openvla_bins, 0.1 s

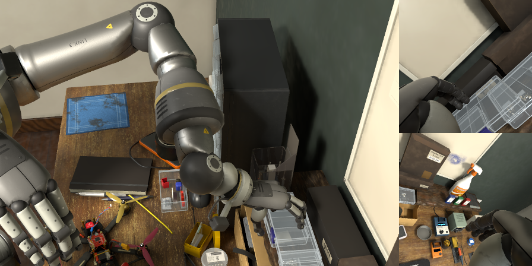R -169 96 495, 0 77 64, 80 39 -46, 81, tips 13 -10 103, 18 89 104, 3 90 105, -11 90 102, -24 88 86. L 147 172 856, 28 72 63, -95 28 11, 60, tips 12 -4 105, 20 -76 106, 5 -76 106, -8 -34 55, -18 -33 50. Camera 733, 0 -77 -64

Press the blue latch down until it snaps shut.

128 128 128 128 128 128 255 128 128 128 128 128 128 128 128 128 128 128 128 128 128 128 118 121 121 128 128 128 250 128 131 128 128 125 128 128 126 128 128 128 128 128 128 128
